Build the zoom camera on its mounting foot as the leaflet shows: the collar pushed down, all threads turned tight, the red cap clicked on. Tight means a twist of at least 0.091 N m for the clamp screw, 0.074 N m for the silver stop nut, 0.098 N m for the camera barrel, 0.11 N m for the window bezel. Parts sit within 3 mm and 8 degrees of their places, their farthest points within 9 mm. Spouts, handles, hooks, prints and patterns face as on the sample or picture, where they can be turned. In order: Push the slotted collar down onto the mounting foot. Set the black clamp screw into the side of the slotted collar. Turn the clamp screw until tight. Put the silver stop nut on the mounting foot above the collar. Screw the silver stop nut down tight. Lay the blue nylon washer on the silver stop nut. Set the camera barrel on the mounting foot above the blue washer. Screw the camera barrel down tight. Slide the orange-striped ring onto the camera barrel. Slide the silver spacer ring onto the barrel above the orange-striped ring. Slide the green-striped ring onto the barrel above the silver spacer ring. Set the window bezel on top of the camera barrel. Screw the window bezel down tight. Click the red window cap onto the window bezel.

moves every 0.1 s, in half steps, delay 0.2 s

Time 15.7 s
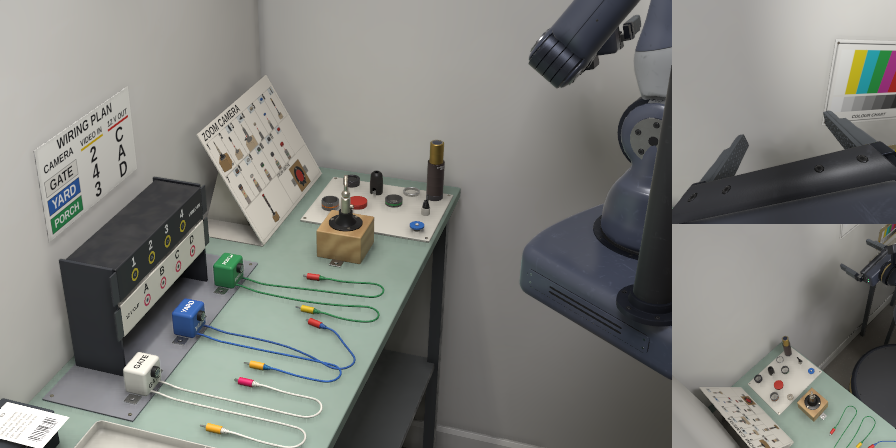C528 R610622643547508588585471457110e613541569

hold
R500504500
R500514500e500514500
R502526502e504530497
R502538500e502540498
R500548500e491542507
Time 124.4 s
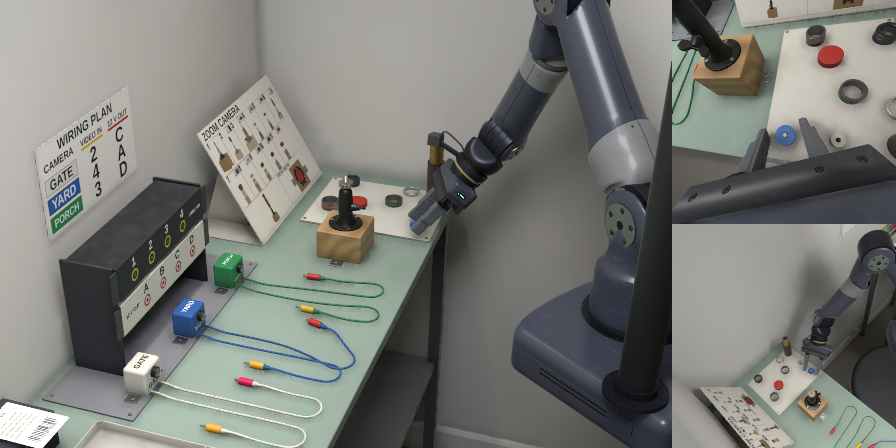C528 R538722655434575497498503600044e592602623

hold
R500498500
hold
hold
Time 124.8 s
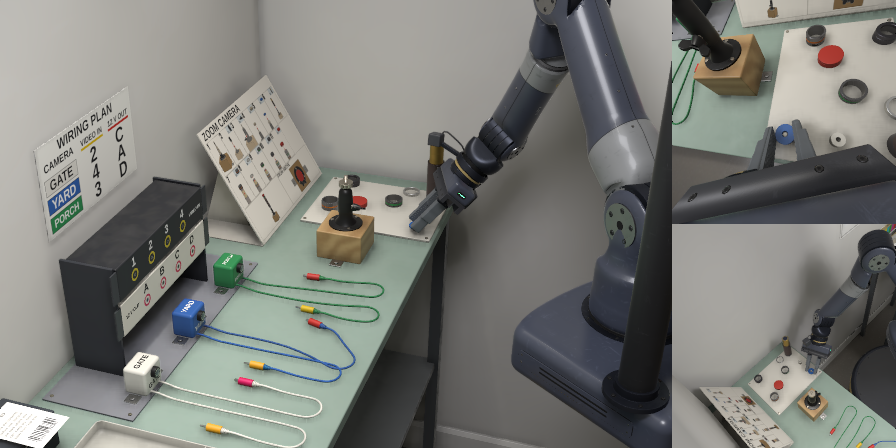C528 R538722655434575497498503600026e592602623

hold
R500482500
R498460498
R489436493
R475422487
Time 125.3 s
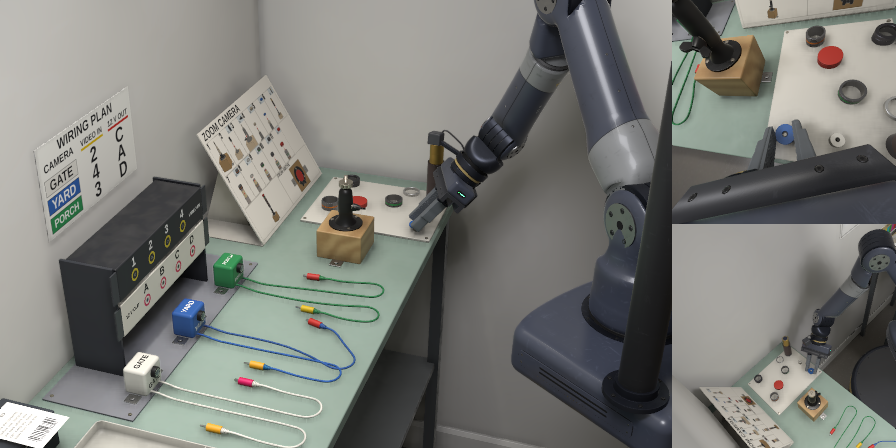C528 R538719655434575496498503600025e593599620

R462416481
R453416476
R449418473
R445420473
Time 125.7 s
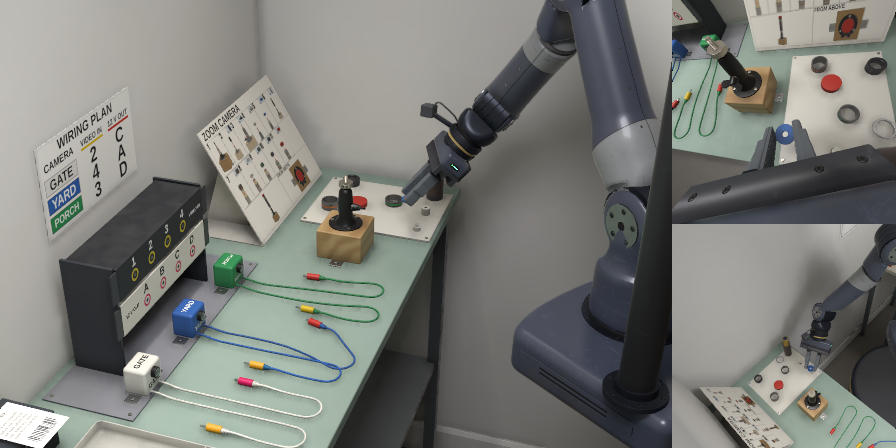C528 R531702652434575497498503600025e594590607

R435430470
R428442465
R426460464
R430476467
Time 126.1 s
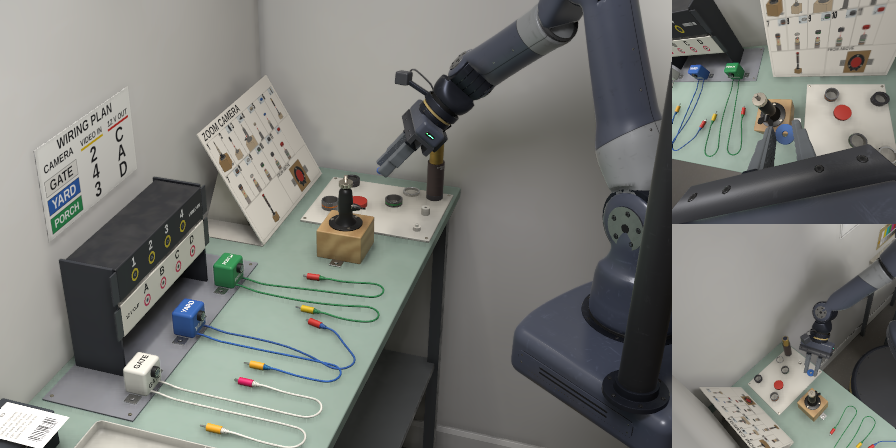C528 R518687645435576497498502600025e594585596

R453500476
R479520487
R495518495
hold
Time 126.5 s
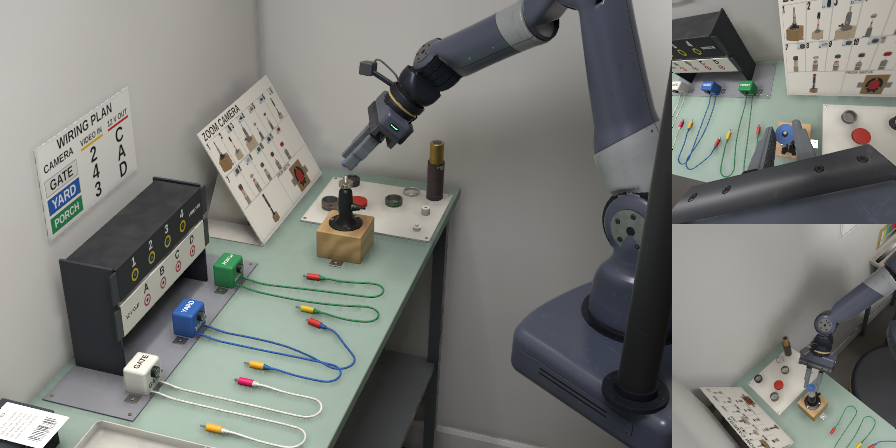C528 R505684639435576497498502600025e589586595

hold
hold
hold
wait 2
R502500500
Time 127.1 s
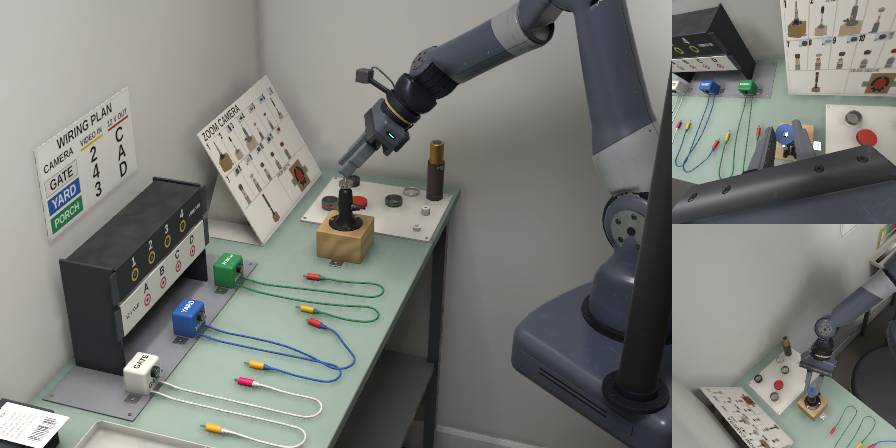C528 R505686639435576496498502600025e589586595

R502500502
R502502502
R500504500
R500506500
R502508500
R502508500
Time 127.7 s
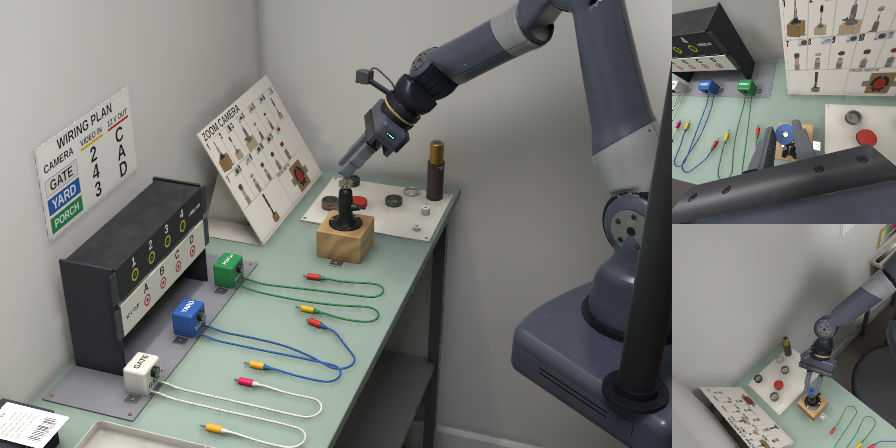C528 R505687639435576496498503600025e588587596

R502508498
R502508500
R502508500
R502506500
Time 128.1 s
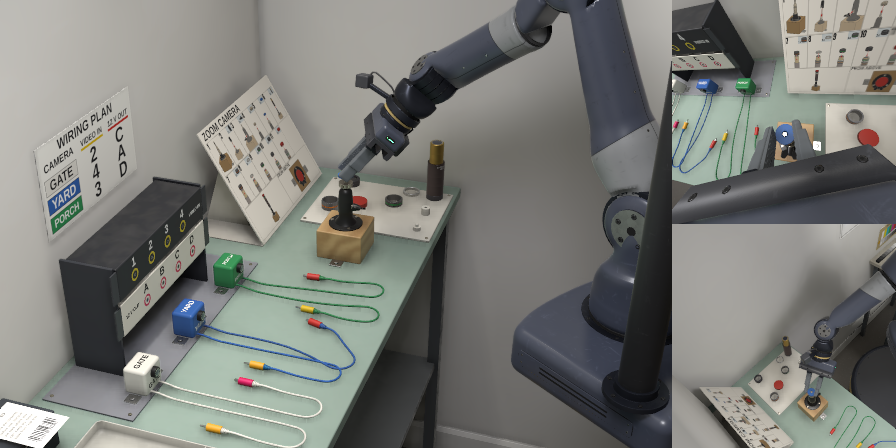C528 R505689639435576496498503600025e587588597

R502508500
R502506500502500502516
hold
hold
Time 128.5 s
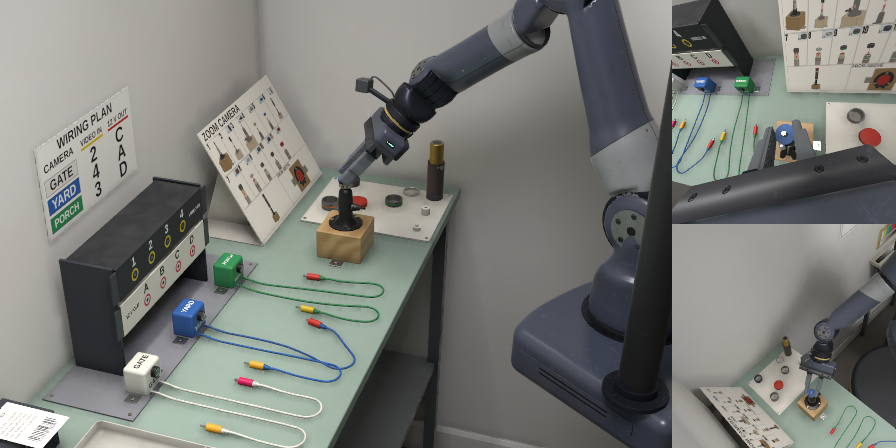C528 R505690639434575497497502600025e587588597

hold
hold
hold
hold
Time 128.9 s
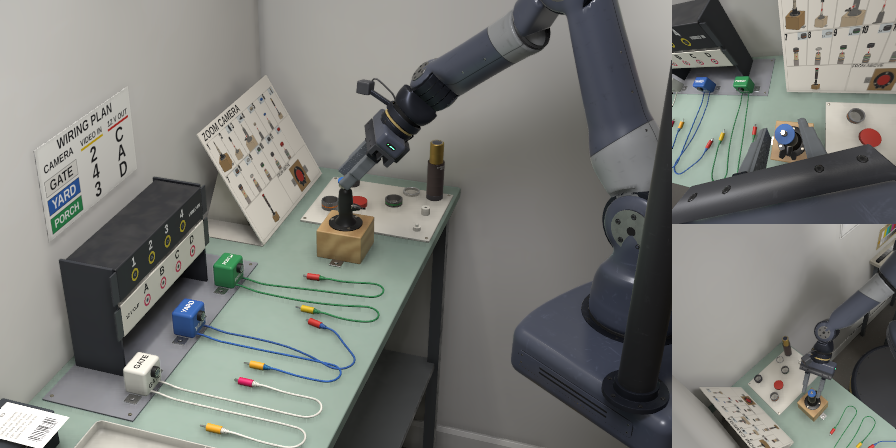C528 R505691639434575497497502600041e587588597

hold
R514486500
R532474502500500500508
R557474509500502500500
R578484520500506500500
R587500529500508500500
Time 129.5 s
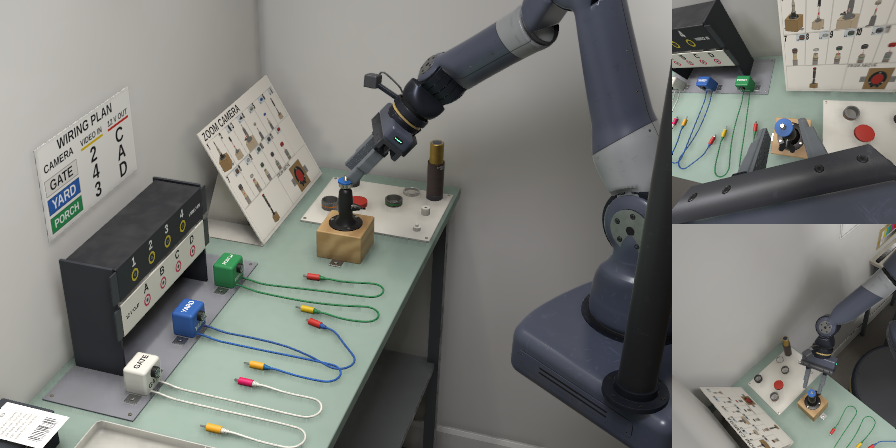C528 R512687640434575498498502600049e592585595

R592514536500510500500
R594522538500512502500
R594524538500512502500
R589524542500512500500
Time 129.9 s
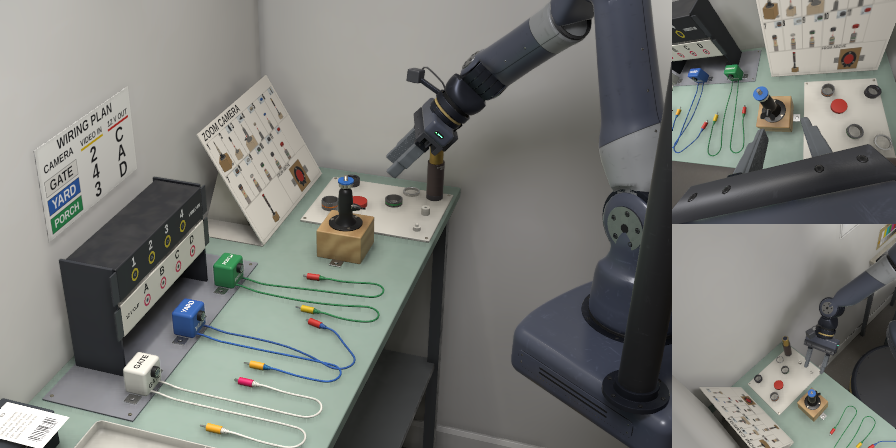C528 R531689648433574502506502600049e600584596

R588526550500514500500
R579528558500514502500
R570530567500514502500
R561532578500516500500
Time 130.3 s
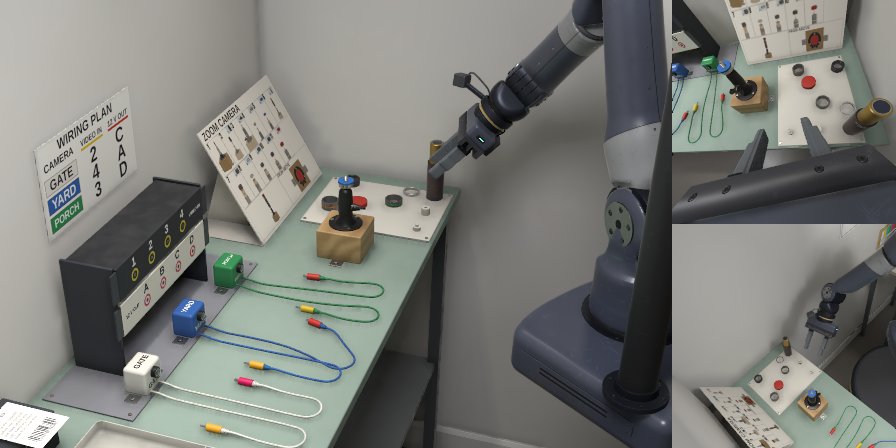C528 R552695661432573510517503599049e605586603

R550532585502518500500
R538534585502516500500
R527532576502514502500
R504524551502510502500
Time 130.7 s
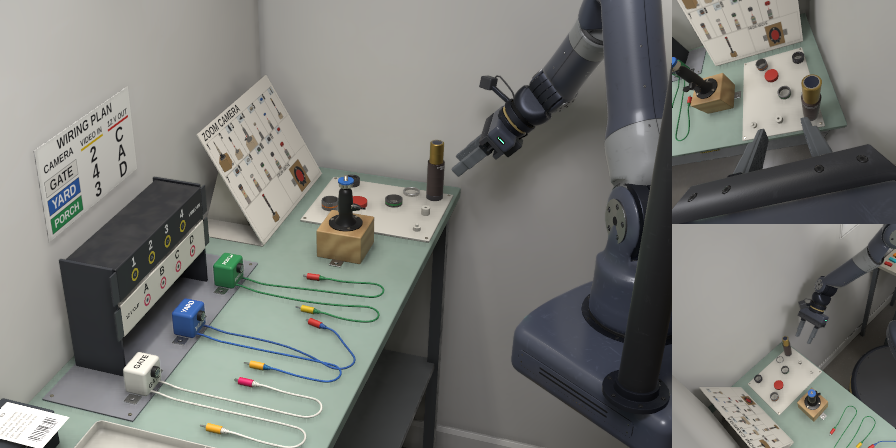C528 R561702677433572517527502596049e609592616

R486516529
R486506512500502498500
R496500503
hold
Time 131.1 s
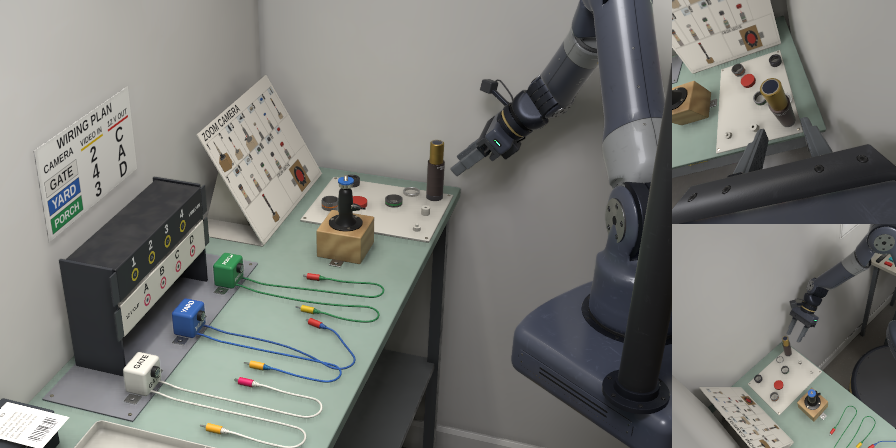C528 R560706685434572520532502595049e608597622

hold
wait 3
R486504502
R473510509
R462514511
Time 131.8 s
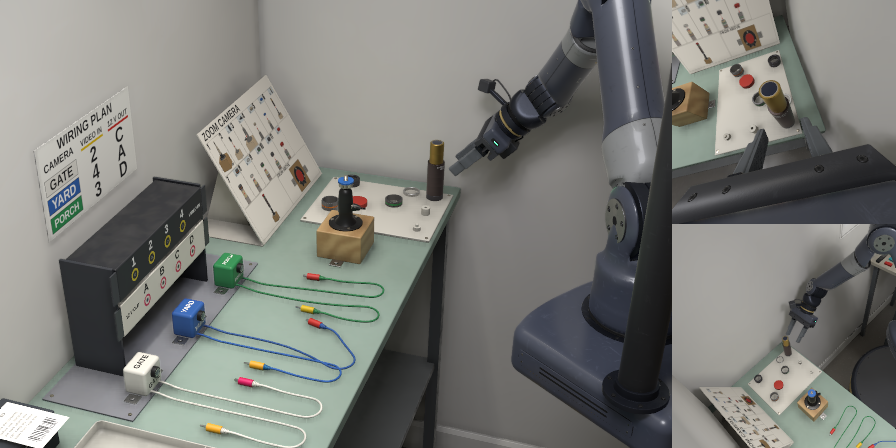C528 R559706685434572521532502595049e607597622

R460514513
R466512510
R475508507
hold
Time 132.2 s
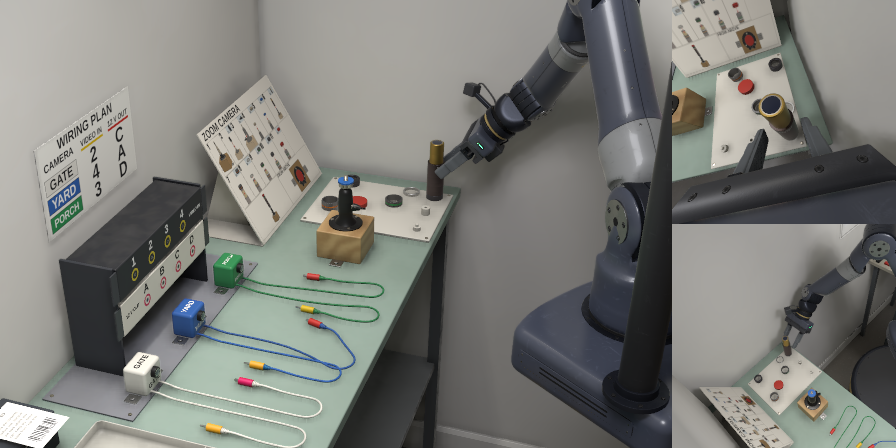C528 R550710688434572520532502595049e602600625

hold
R500498500
hold
hold
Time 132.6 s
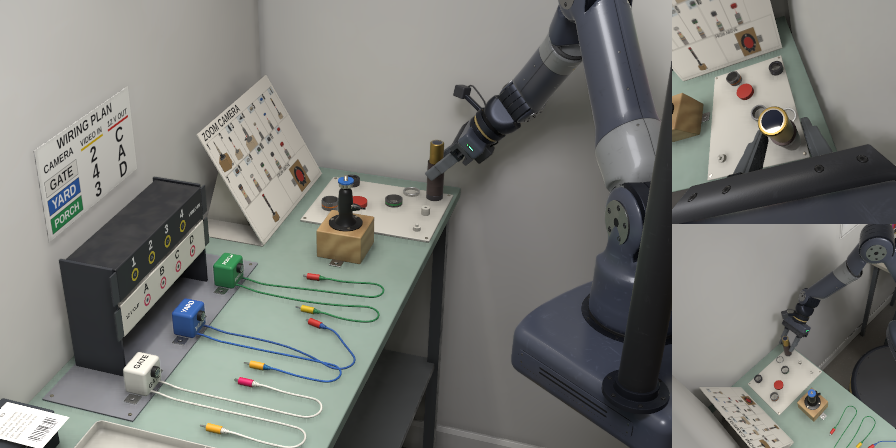C528 R549710688434572521532502595049e601601626

hold
R502498498500500500479
hold
hold
hold
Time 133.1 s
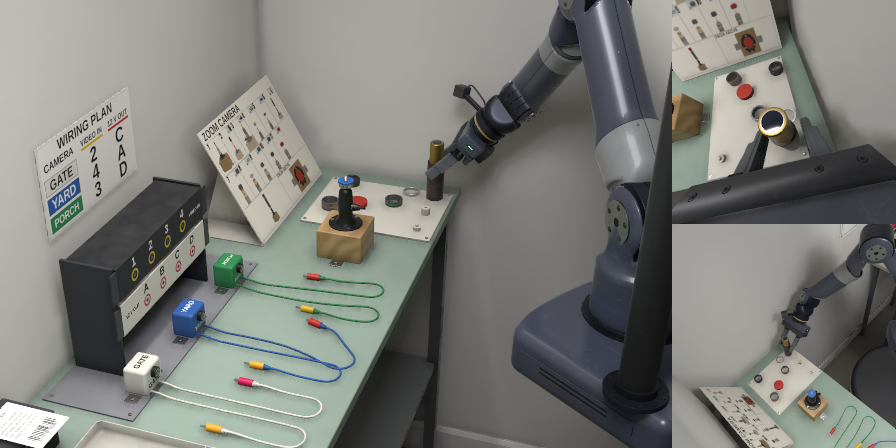C528 R549710688434572521532502595040e601601626

hold
hold
R500500498500500502495
hold
R500500498500500500500
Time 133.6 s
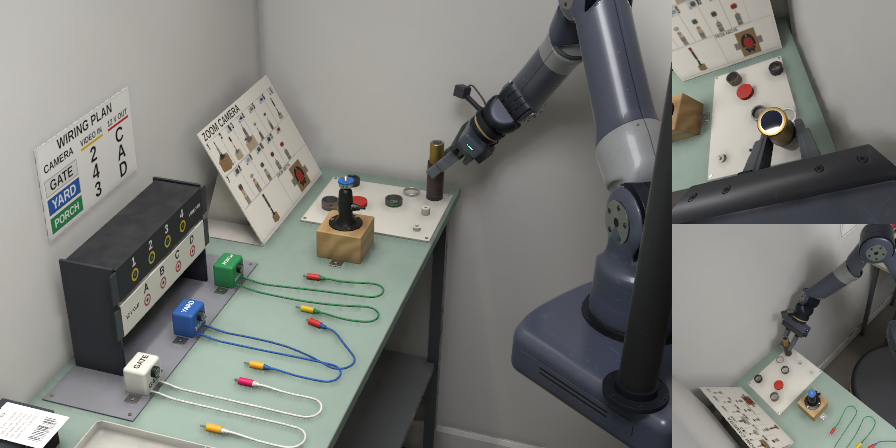C528 R549710688434572521532502595033e601601626

hold
hold
hold
R500482498
R499460496500498500500
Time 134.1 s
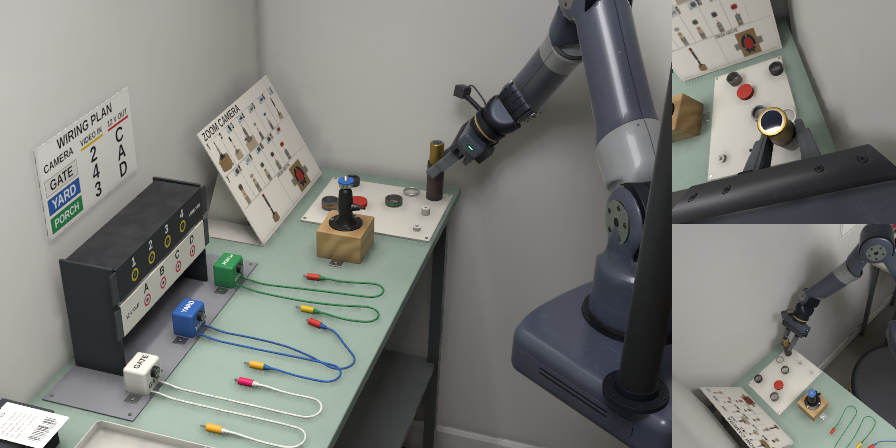C528 R549710688434572521532502595033e601601626

R487434488500492500500
R477422475500482500500
R463424457500470500500
R449434441500460502500
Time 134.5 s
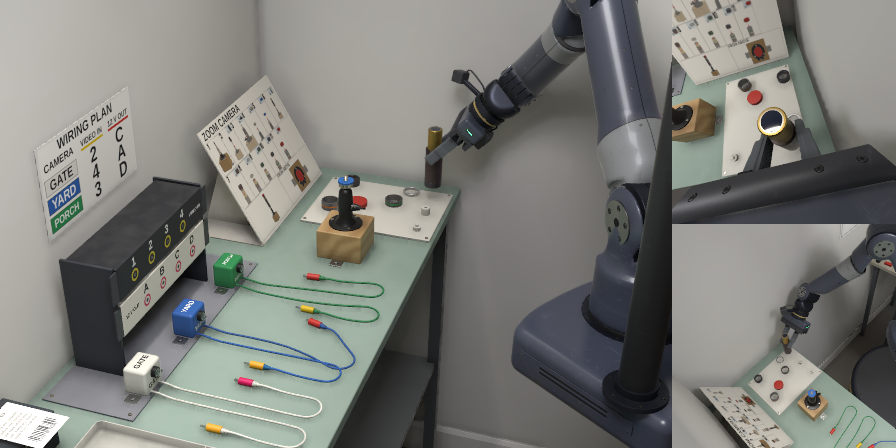C528 R546698686433573516525502597033e602595619

R438446432500454502500
R435454427500450502500
R437456427500450502500
R437456427500448500500
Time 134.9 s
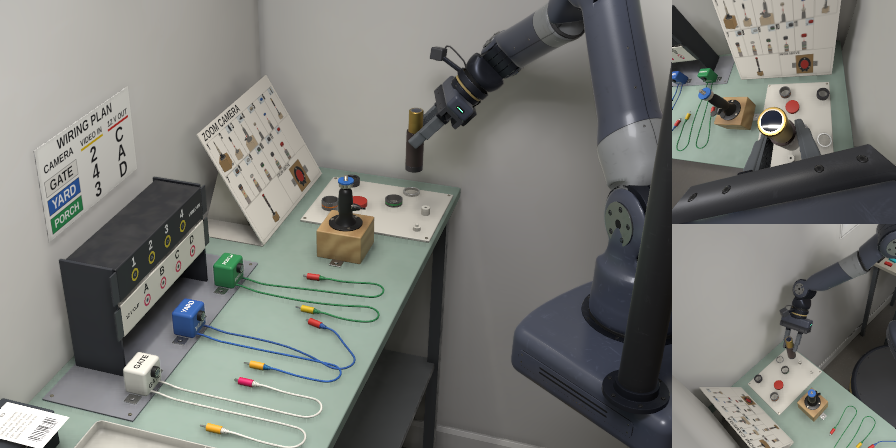C528 R534686671431572493492502600033e599592613

R437456425500448500500
R439458428500450502500
R439456428498450502500
R441458428498450502500
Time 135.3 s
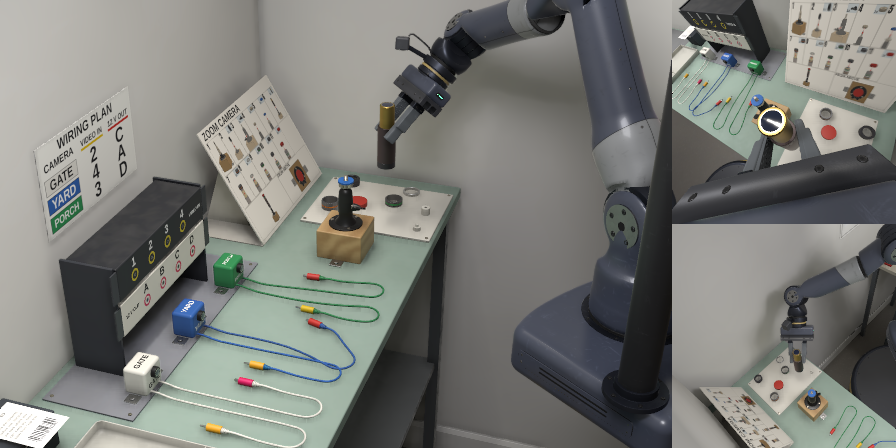C528 R520676656439572467455502589033e592593610

R444462430500452502500
R451470437500456502500
R469496460500472500500
R484516480500486500500
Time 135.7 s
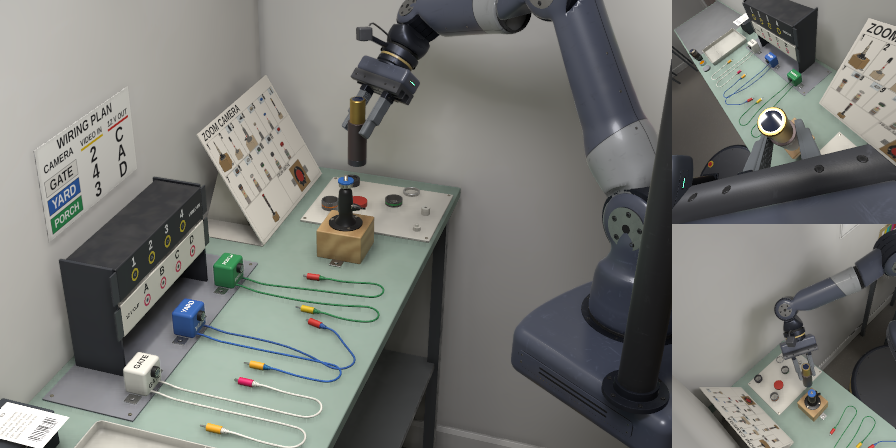C528 R508669641455572447426503567033e583596610

R497514494
hold
R502498500500500502500
hold
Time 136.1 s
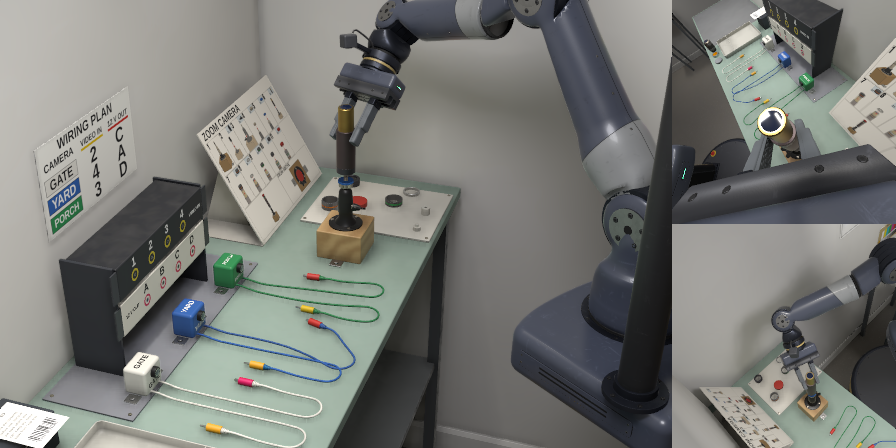C528 R505671638458572444422503562033e580597610

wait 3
R502498498
R504500499
R504502499
R502502498
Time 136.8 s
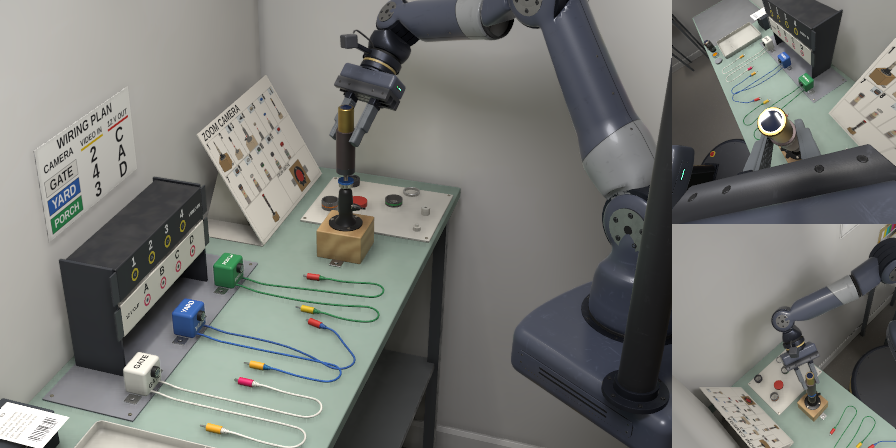C528 R505672638458571444422502562033e580598611

R502504498
R502506498
R502506498
R502504500
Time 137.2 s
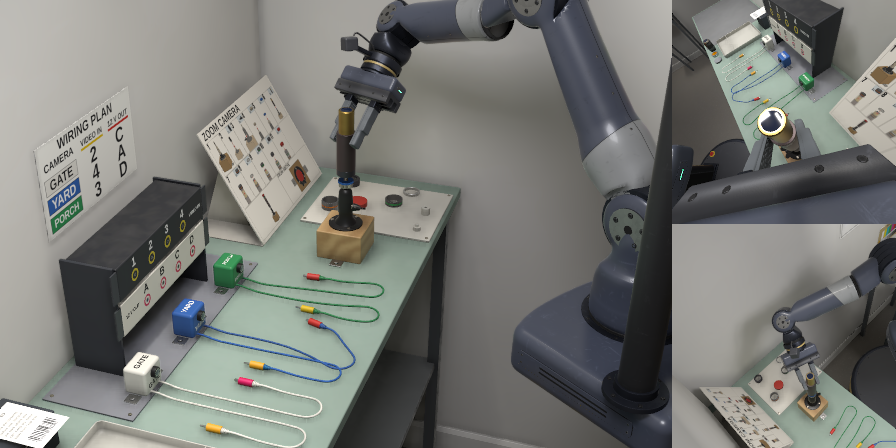C528 R506673638458571444422502562033e580598611

R502504500
R502504500
hold
hold
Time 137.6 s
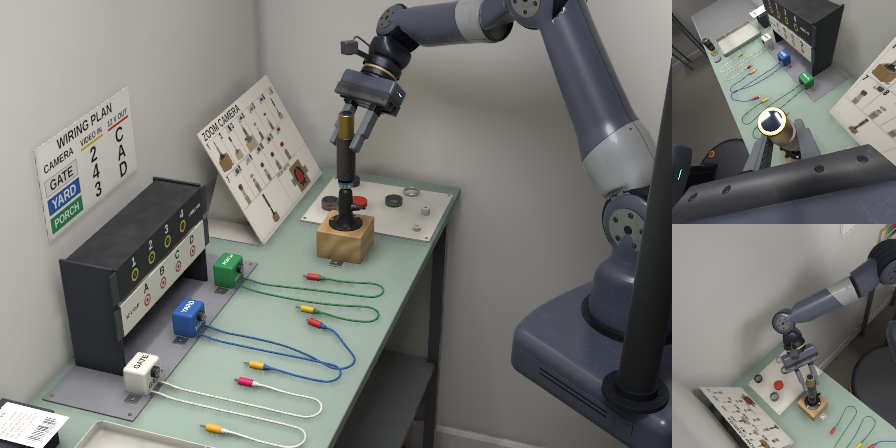C528 R505674638458571444422502562033e580598611

R502500500500508500500
R502500500500518500500
R502500500500528500500
R502500500500534500500
R502500500500536500500
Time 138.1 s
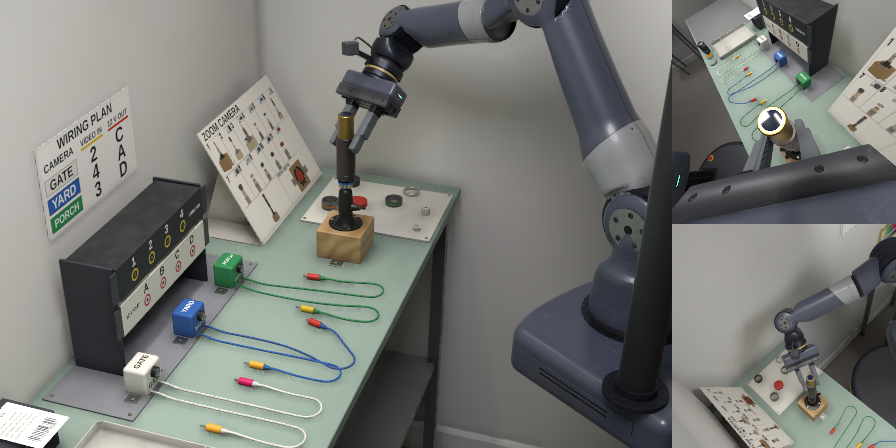C528 R505674638453571448428502569033e582595609

R504500501500534500500
R504500501500534498500
R504500501500536498500
R504500501500536498500
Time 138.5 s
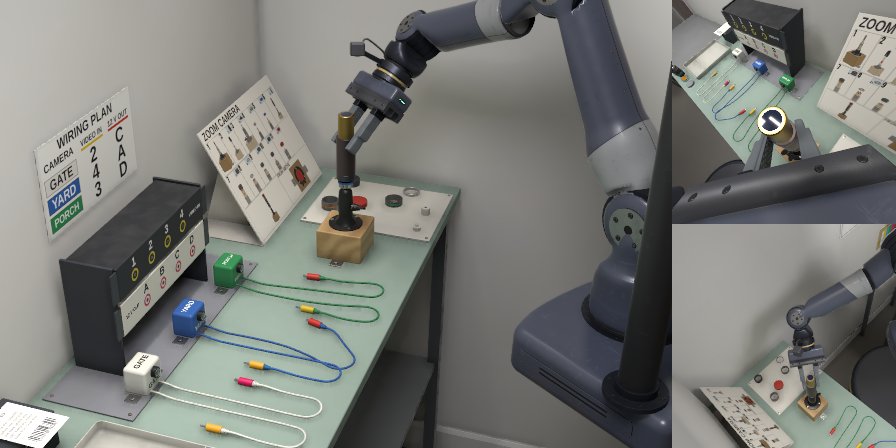C528 R505675638441571463449502586033e587590602

R504500501500534498500
R504500501500534498500
R504500501500536498500
R504500501500534498500
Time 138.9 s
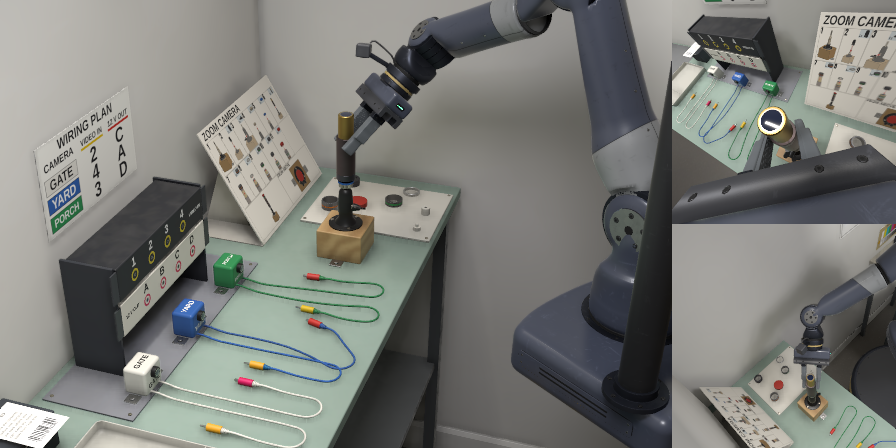C528 R505675639433572480474502597033e591586596

R504500501500534498500
R504500501500530498500
R504500501500522498514
R504500499500512498500
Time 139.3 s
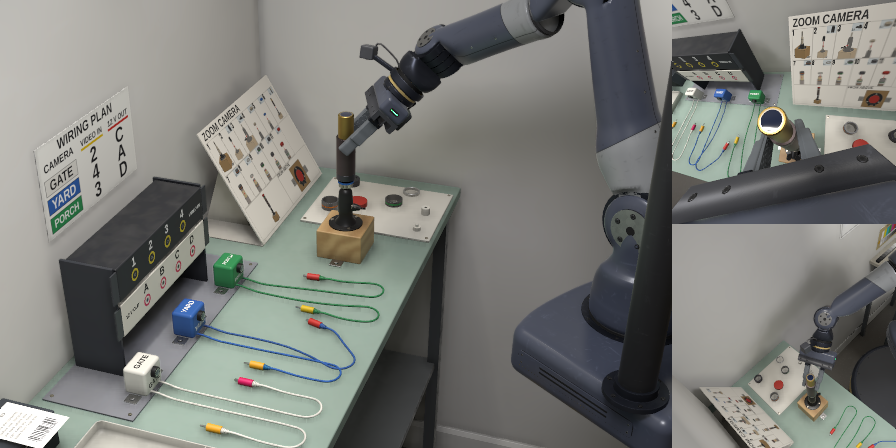C528 R504675639431572499500502600033e594583590

hold
R502498500500500500500
hold
hold
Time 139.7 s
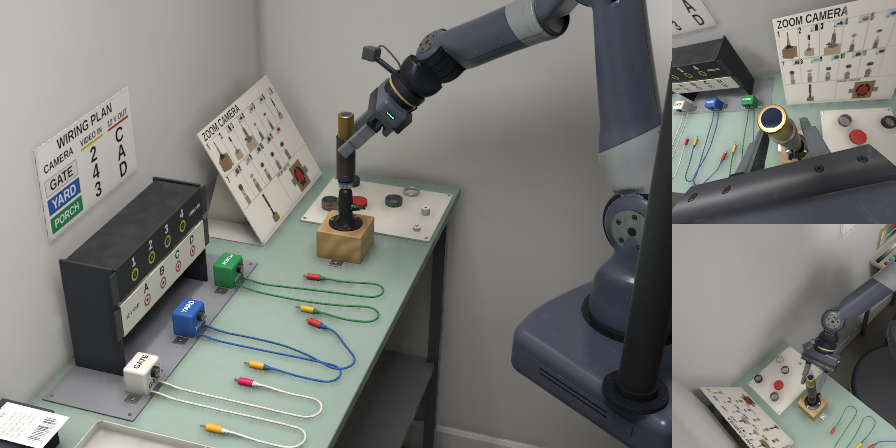C528 R505675639431572504508502600047e594583589

hold
R515482496500496484500
R529464494503490464500
R525462497515470445500
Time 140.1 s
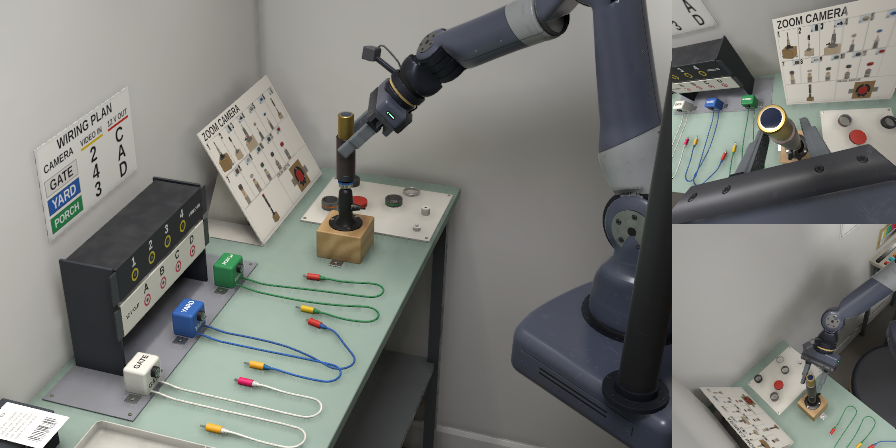C528 R506674639435576503507502600047e595582588

R512468502524446435500
R498476504524428435500
R490484503519418442500
R488488502514410453500
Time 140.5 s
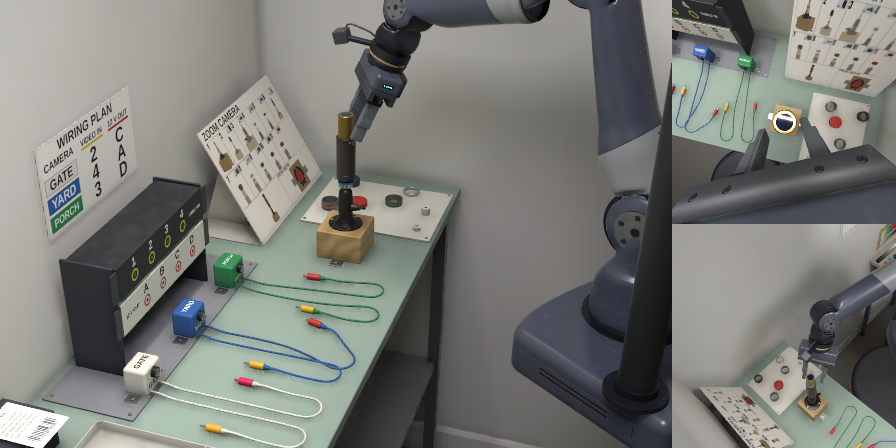C528 R509666639473596500468491594047e588585589

R492490501508402465500
R496494499505398478500
R500498500501398490500
R502498498498394498500
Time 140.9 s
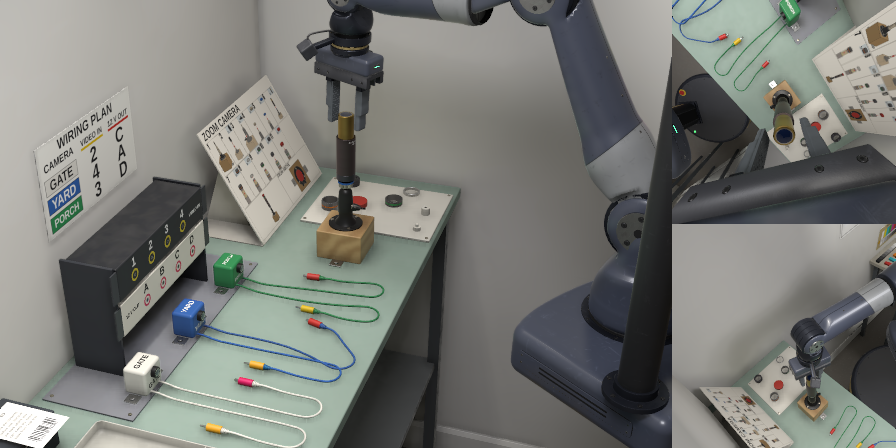C528 R507664640501600499412501548047e576592594

R502498498498394500500
R502500500500396502500
R502500500500394502500
R502498500500394500500
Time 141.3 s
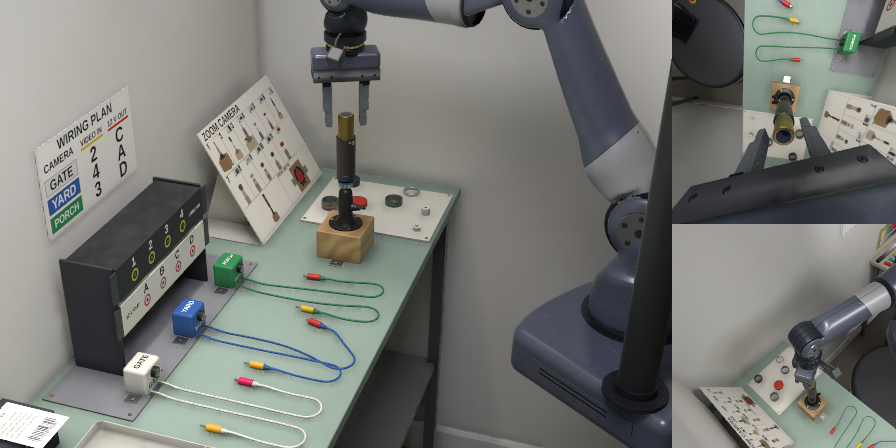C528 R507664640502600499404502471047e575592594

R502498498500396500500
R502500498498394500500
R502500500498394500500
R502500500500394500500
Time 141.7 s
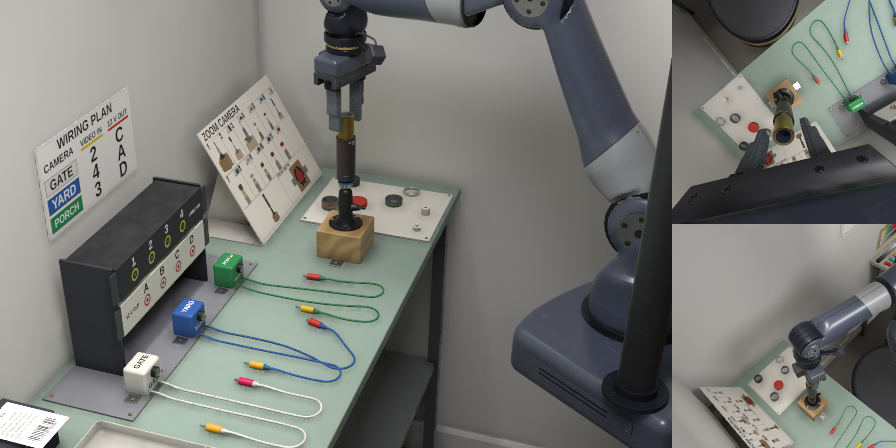C528 R507664640502600499455500411047e575592594

R502500498500394502500
R502498498500394502500
R502498500500394500500
R502498500500394500500
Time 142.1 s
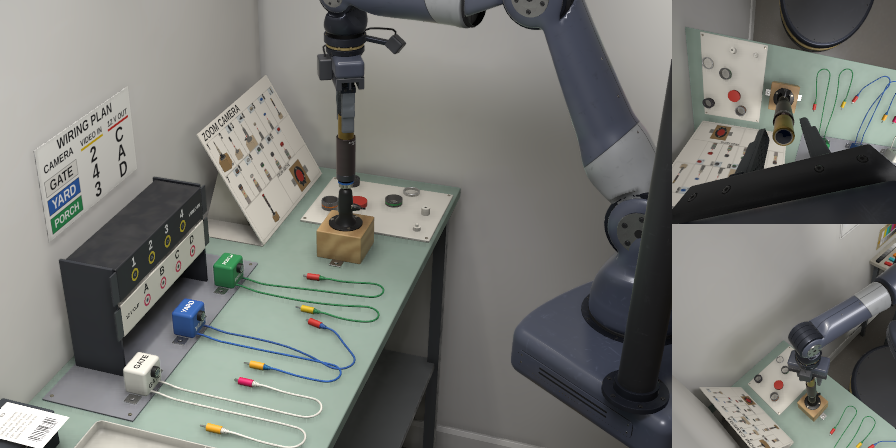C528 R507665640502600499542498409047e575592594

R502500500500396500500
R504500501500394500500
R502502498500394500500
R502504498500396500500
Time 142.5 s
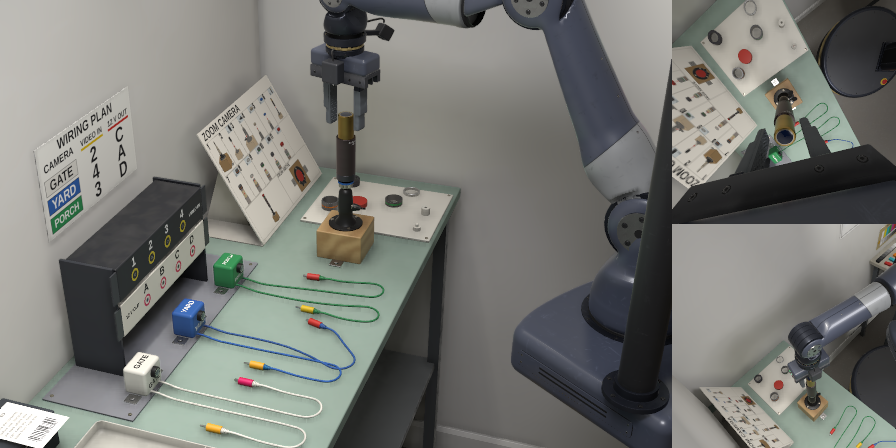C528 R507665640502600499591497458047e575592594

R502506500498396500500
R504508501498396500500
R504510501500402502500
R502508498500420502500
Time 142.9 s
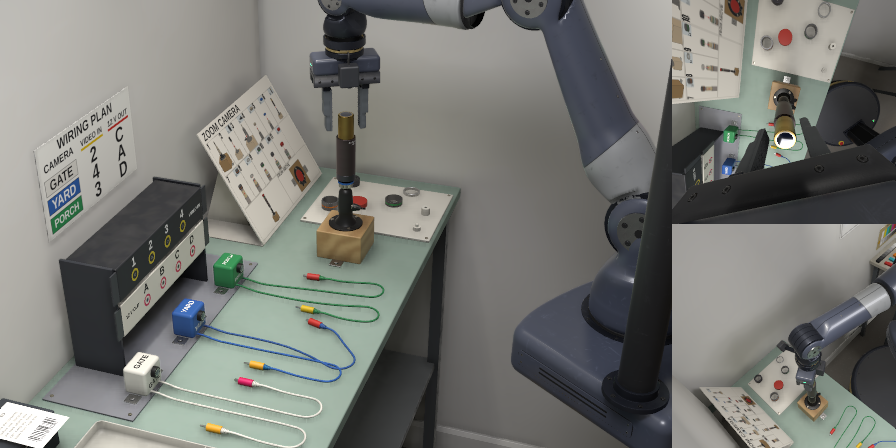C528 R507666640503600499594498535047e575593594

R502506498500446500500
R502502500500472500500
hold
R502498500
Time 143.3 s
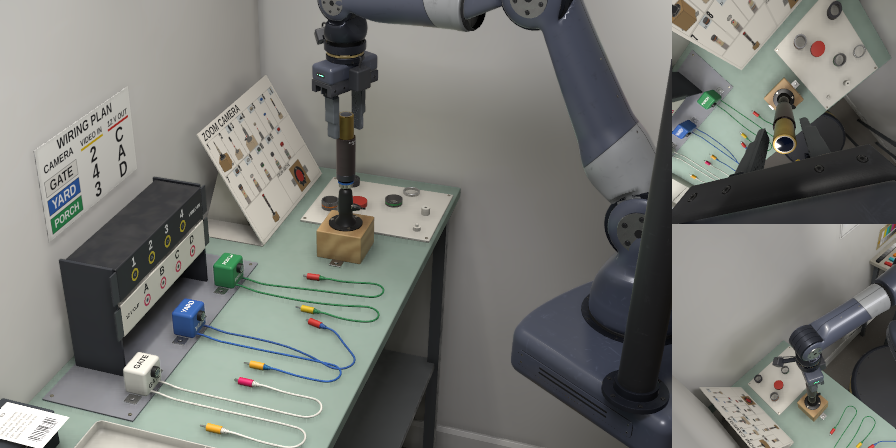C528 R507668640502600499570499572047e575593594

hold
R502498498500500500477
hold
R504500499
hold
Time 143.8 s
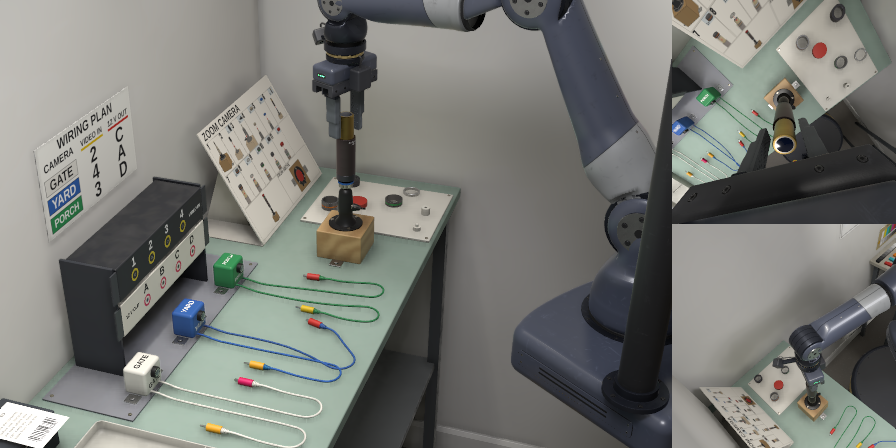C528 R507668640502600499570499572034e575593594

hold
hold
R502500498500502500495
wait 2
R502500498500536500500
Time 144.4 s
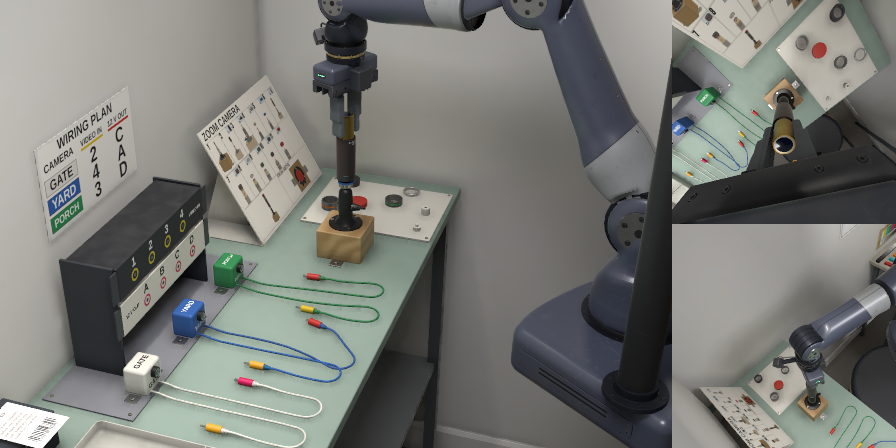C528 R507668640502600499570499571027e575592594

R502500498500574500500
R502500498500596500500
R502500498500608500500
R502500498502614500500
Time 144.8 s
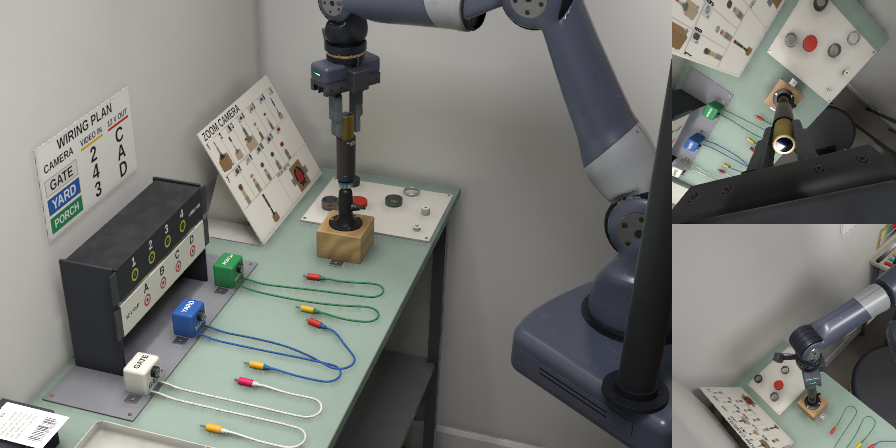C528 R507668640502600499591498541027e575593594

R502500498502614500500
R502500498502614498500
R502500498502616498500
R502500498502614498500
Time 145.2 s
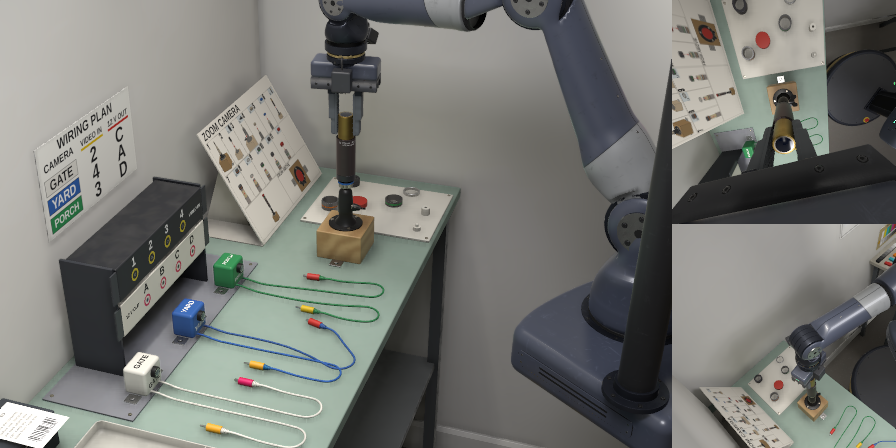C528 R507668640502600498586498449027e575592594

R502500498500614498500
R502500498500616498500
R502500498500616498500
R502500498500614498500
